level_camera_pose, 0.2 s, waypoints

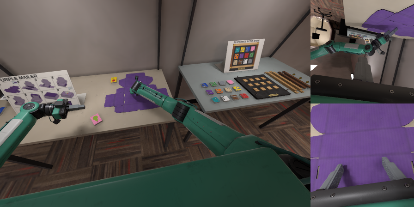R -162 647 683, -17 77 61, 96 -1 28, 90. L -429 483 379, 91 26 32, -33 1 94, 0. Base. Camera 1448, 0 77 64, 100 0 0
R459662421483577561596499528090 L393621345591526532467501594000 B500500500

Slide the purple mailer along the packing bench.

R460665421483577561596499528090
